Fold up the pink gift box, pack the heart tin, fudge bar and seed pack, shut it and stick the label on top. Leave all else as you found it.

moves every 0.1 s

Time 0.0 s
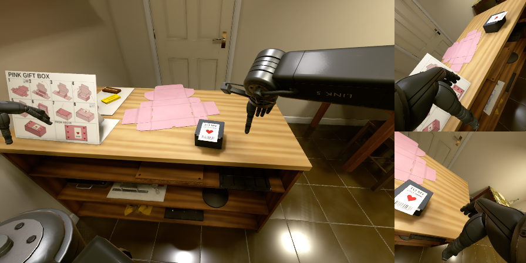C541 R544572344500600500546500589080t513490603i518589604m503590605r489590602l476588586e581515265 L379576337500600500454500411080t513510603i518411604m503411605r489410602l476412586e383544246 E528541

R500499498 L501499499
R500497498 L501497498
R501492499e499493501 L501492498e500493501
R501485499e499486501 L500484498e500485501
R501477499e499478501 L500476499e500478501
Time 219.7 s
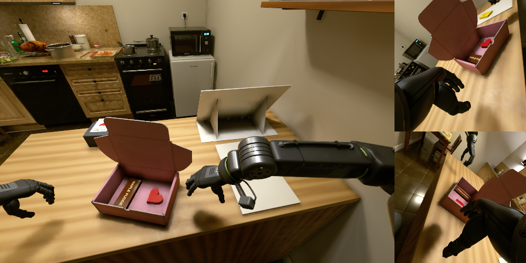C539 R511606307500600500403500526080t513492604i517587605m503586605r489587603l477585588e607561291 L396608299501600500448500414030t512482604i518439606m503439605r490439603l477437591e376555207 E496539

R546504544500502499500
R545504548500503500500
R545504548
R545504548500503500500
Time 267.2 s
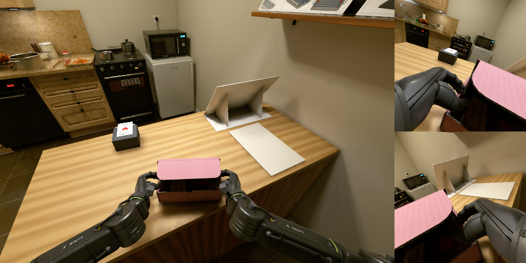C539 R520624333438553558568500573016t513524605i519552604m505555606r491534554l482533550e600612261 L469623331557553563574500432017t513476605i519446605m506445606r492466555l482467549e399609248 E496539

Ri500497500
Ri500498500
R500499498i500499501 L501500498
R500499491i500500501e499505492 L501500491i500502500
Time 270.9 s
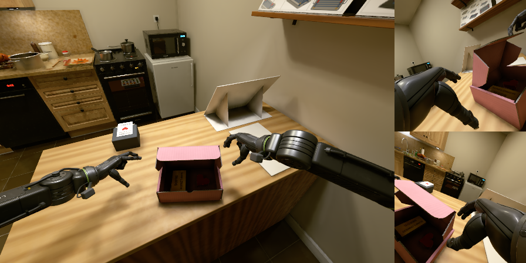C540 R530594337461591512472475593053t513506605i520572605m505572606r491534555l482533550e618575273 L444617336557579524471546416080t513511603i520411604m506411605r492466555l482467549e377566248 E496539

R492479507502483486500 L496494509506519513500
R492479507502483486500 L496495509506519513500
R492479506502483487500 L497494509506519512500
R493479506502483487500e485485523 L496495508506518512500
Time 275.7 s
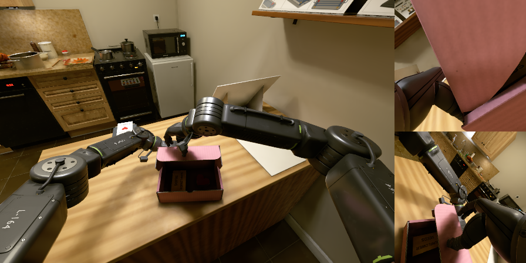C540 R486592338492599507426489567052t513507605i520572605m505572606r491534555l482533550e580564306 L483637366534594504407534489080t513511603i520411604m506411605r492466555l482467549e428576297 E496539

R502517492505500505500e509522493
R501518491505500506500
R501521490505500506500
R502525489504500505500
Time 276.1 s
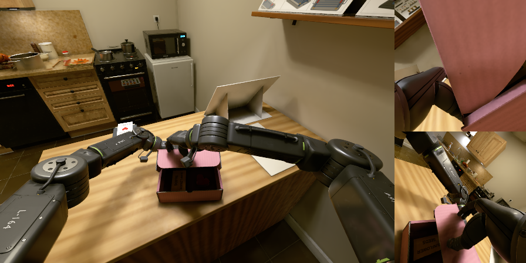C539 R486597336484598515428478566053t512506605i520572605m505573604r491534555l482533550e584571304 L482637366534594504407534489080t513511603i520411604m506411605r492466555l482467549e428577298 E496539

R502528489504500504500
R502524490504501505500
R502524490505500506500t498502500
R502527491508500509500
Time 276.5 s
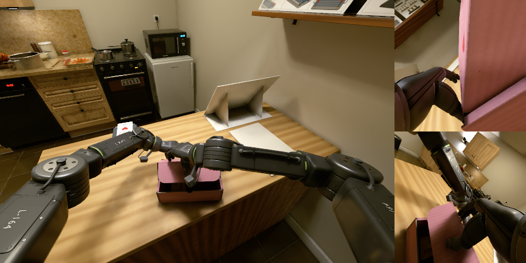C540 R487606332478596519429471565055t514505605i520572605m505572606r491534555l482533550e587579299 L483637366534594504407534489080t513511603i520411604m506411605r492466555l482467549e429577297 E496539

R503530493511500512500
R503530495510500511500t498503500
R503526496507500507500t498504500
R501517497
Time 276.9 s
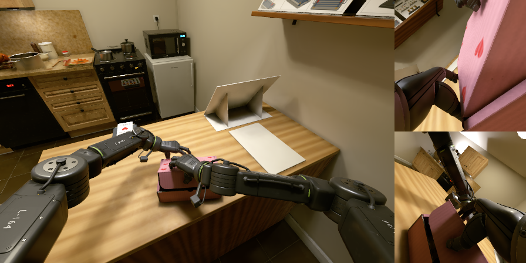C540 R487615331467590529434456561054t513505605i520573605m505572606r491534555l482533550e591591292 L482637366534594504407534489080t513511603i520411604m506411605r492466555l482467549e428577298 E496539

hold
hold
Ri500498501
Rt498504500
R500502501
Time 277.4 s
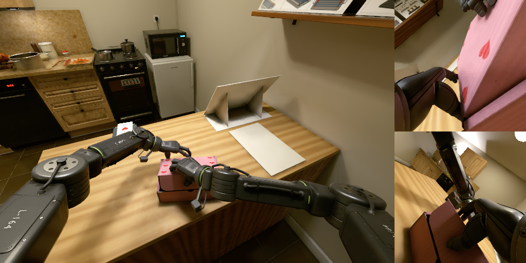C540 R487617330466589530434454560054t513505605i520573606m505572606r491534555l482533550e592593290 L482637366534594504407534489080t513511603i520411604m506411605r492466555l482467549e429577298 E496539

R500502503501499501500i501500500m500499500 Lt500499500
R500503506501497501500t500507500i500498500m500497500l500500499
Rt500509500i500497500m500496499r500500498l500500498
Li500499500
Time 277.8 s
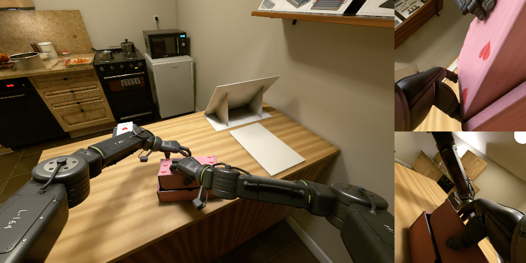C540 R487618332464588530433453558051t514507605i520572606m505569605r491534554l482533549e592592290 L482637366534594504407534489080t512510603i520412605m506411605r492466555l482467549e429577298 E496539

Ri499496500m500497500r500500498l501500498 Lt501501500
R500500501501500500500t498507500r500500498l501501498
Rt498506500i500497500m500499500r500500498
Rt498504500i500498500m500501500r500500498l500500498 Lt501500500
Rt498503500i500499500m500502500l500500499
hold
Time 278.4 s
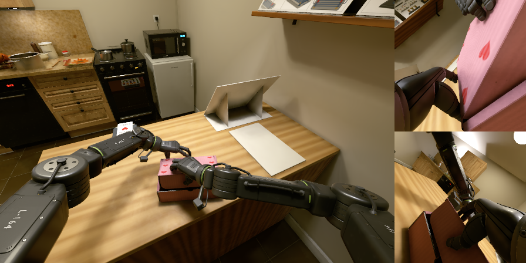C540 R487618332464588531433453558051t514507605i520572606m505569605r492534551l482534546e593592290 L482637366534594504407534489080t512511603i520412605m506411605r492466555l482467549e429577298 E496539

Rt497502500m500502500r500500501l500500501 Li500498499
Ri500500499
Rr500500502l500500502 Lt501500499
Rt498502500
Rt499502500 Li501497499
Ri500500501r500500501 Lt500500501i501496499
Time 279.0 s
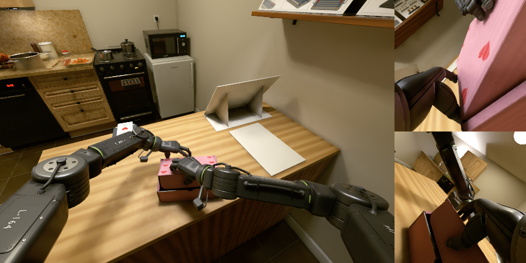C540 R487618332464588531433453558052t514506605i520573605m505570605r492534553l482534548e592592290 L482637366534594504407534489080t513510602i519412605m506411605r492466555l482467549e429577298 E496539

Rl501499501
Rr500500501 Li501497499
Lt500499500
Rt499506500i500498500m500499500r500500499l500500499
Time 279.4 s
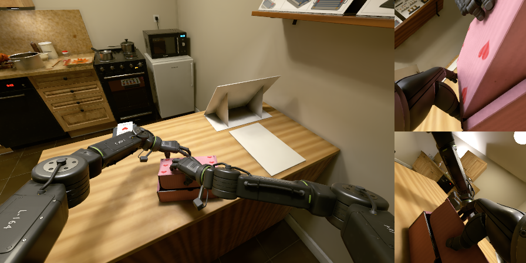C540 R487618332464588531433453558052t514506605i520573606m505570605r492534554l482533549e593592290 L482637366534594504407534489080t512510603i520409603m506411605r492466555l482467549e429577298 E496539

R500501500t499508500i499497500m500498500r500500498 Lt501499500i501500500
R499502501500499500500l500500498 Li501501500
R499505501t498506500r500500498
R499509500t498504500i500498500m500501500r500501498l500501498e499501500 Li501500500
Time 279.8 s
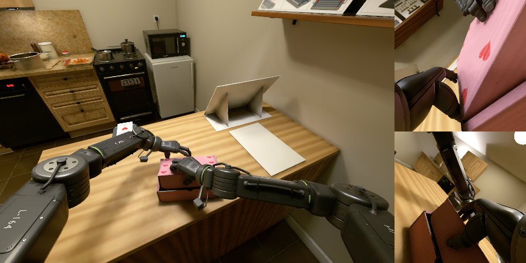C540 R487618332464588530433453557050t514507605i520572606m505568605r492534551l482533547e592592290 L482637366534594504407534489080t512509603i520411604m506411605r492466555l482467549e429577298 E496539

R499514498499500498500t498503500i500499500r500501499l500501499e498501501 Lt502501499
R499517498496500495500t498502500l500501500
R499516497494500492500m500501500r500500501l500500501 Li501500500
R501511496492500490500t498505500m500499500r500500502l500500502 Lt502500500
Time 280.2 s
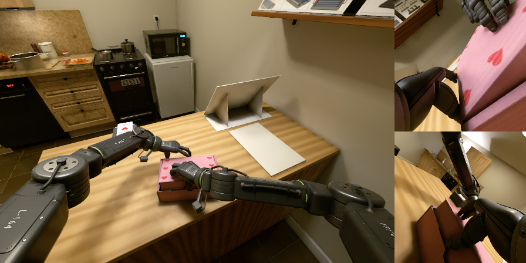C540 R487623331468591526431459559053t515505605i520572605m505570605r492535551l482534547e591592291 L482637366534594504407534489080t513510602i520410604m506411605r492466555l482467549e429577298 E496539

R503505495491500489500t497510499i500497500m500497500r500500501l501500500 Lt501499500
R505502494490500488500m500496500r500500499 Lt501498501i501500500
R504502493491500488500t499508499i500496500r500500498l500500498 Lt500497501
R502506492492500489500i500495500m500495500r500500498 Lt500497501
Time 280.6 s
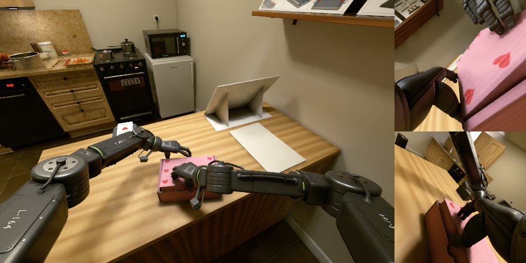C540 R489625328481597516426475563043t513514604i520571605m505569605r492535551l482534546e590587295 L483637366534594504407534489080t514507603i521410604m506411605r492466555l482467549e429577297 E496539

R501510493493500492500m500495500 Lt500497501i500501500
R500512495t499496501i500499500m500501500
R500511497t499491501i500503500m500504500r500500502l500500502
R500509498i500504500m500505500 Lt500502499
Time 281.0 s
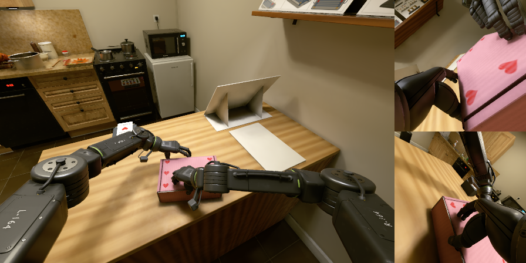C540 R489629327486598511425482564047t512510605i520570605m505570605r492535551l482534546e587586296 L483637366534594504407534489080t514505604i520411604m506411605r492466555l482467549e428577297 E496539

Rm500505500 Lt499504499
R500503499r500500502l500500501
Rl500500501 Lt499503499i500499500
Rm500503501r500500502l500500501
R500499499l500500501 Lt500501500i499500500
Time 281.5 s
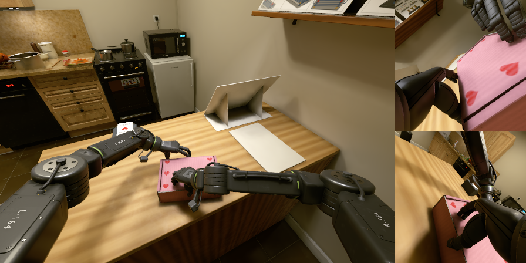C540 R489630327486598511425482564053t512507605i520572605m505572605r492535554l481534548e587587296 L482637366534594504407534489080t512510603i520411604m506411605r492466555l482467549e428577298 E496539

Rr500500501
Rr500499501l501499502
Rr500499501
Rm501501501 Li501500500
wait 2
R499501500m500500501 L499499498
R499502500500499499500m500499500
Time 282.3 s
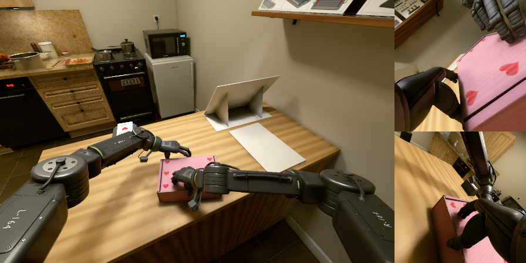C540 R489629327486598511425482564053t512506605i520572605m506573606r492534555l482533550e587587296 L482637366534594504407534489080t513510603i520411604m506411605r492466555l482467549e428577297 E496539

hold
hold
Lt500501500
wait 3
Rm500499501
Lt501499500
R500499499i500498500m500498500 L499497499t500493502i500505502m500503500
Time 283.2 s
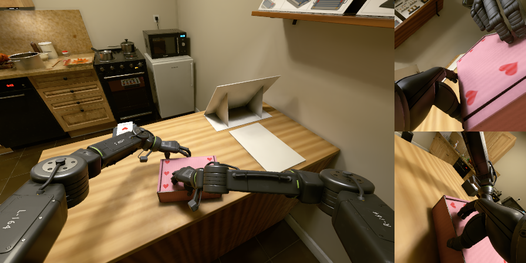C540 R489629327486598511425482563053t512506605i520572605m505573605r492534555l482533550e587587296 L482637366534594504407534489080t513510603i520411604m506411605r492466555l482467549e428577298 E496539

R500481497t500503500i500495500m500495500 L494482502500499500500t500487502i500512502m500509501
R502461494 L486464506500498500500t500484501i500515501m500513500
R519455495500502500500i500495500m500495500 L476450504500496500500m500512500
R539466496499503499500t500503500i500495500m500495500 L468447498500494500500t500491499i500508499m500512500
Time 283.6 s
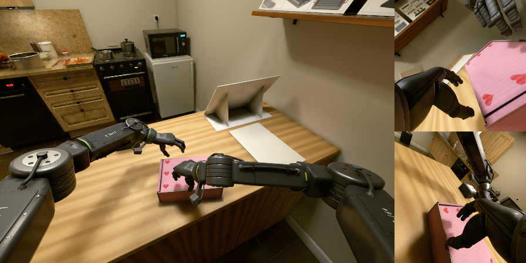C540 R492618325487598511425483564044t512509605i520566605m505567605r492534555l482533550e589582297 L477625368533594505407534486056t513494605i520427606m506425605r492466555l482467549e423571297 E496539

R556478499499504499500i500495500m500495500e547475478 L462454487500491501500t500494500i500510500m500512500
R563483501498504498500t500503500i500495500m500495500 L460465476499489501500t500492500i500505500m500510500
R566485502498504498500t500504500i500495500m500495500 L457477466499486502500i500505500m500505500
R566487502498504498500t500504500i500495500m500495500 L455485458498484503500i500503500m500503500
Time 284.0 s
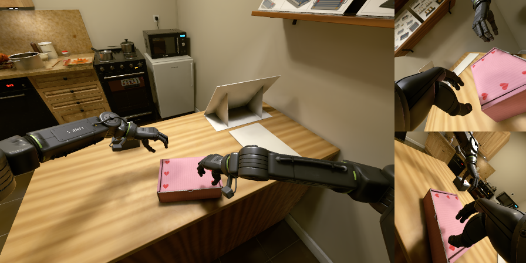C540 R514612326489599510428485568034t512513605i520560605m505560605r492534555l482533550e606574288 L462613360530595510409532472038t513486604i520434605m506436605r492466555l482467549e403560288 E496539

R566491500498504497500t500505500i500495500m500495500 L454490454498483503500t500497500m500502500
R566495500497504497500t500505500i500495500m500494500 L455492452498482503500t501489498i499507499m499507498r500500498l501500499
R567498500496503496500t500506500i500495500m500494500 L461495452498481504500t500499500i500502500m500501500r499500500l501500501
R565500500496503496500t500506500i500494500m500494500 L469496451497480505500i500499500m500498500r500500501
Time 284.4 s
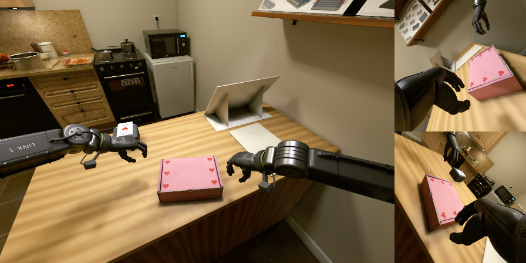C540 R537611327493599507431490571022t513519605i520554606m505553606r492534555l482533550e621566272 L447611344523596514417527451029t513481604i520439605m505439605r492466555l482467550e386551269 E496539

R547500499497502497500t500507500i500494500m500494500 L476498451496479505500t499505501r500500501l500500501e477476452
R525500499t500506500i500494500m500494500 L481499452496480504500e482482455
Rt500507500i500494500m500494500 L488500465497486503500e489490469
R501499500t500507500i500494500m500494500 L494500482498493501500e495496485
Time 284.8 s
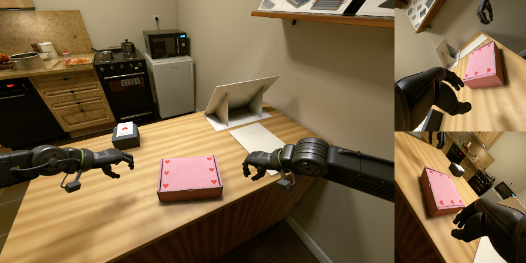C539 R546610327495600505432492572006t513527605i520546606m505546606r492534555l482533550e625563265 L441610330516598515428522434035t513484605i520437605m505436605r492466556l482467550e378544253 E496539

Rt500507499i500494499m500495499 Le499498497
Rt500507499i500496499
Rt500506500m500498500 L501500499
hold
